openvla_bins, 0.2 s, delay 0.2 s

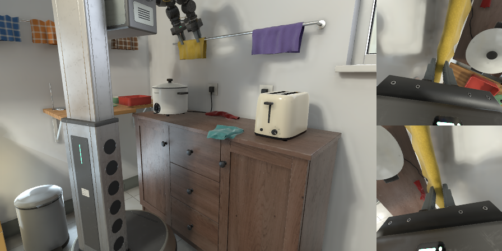R 74 -581 1514, 34 79 51, 63 -60 49, 18. L -35 -605 1624, 34 78 52, -63 60 -49, 18. Base. Camera 1080, -1 -97 -23

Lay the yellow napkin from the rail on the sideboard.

127 126 127 129 128 128 33 127 126 127 128 128 128 33 128 128 128
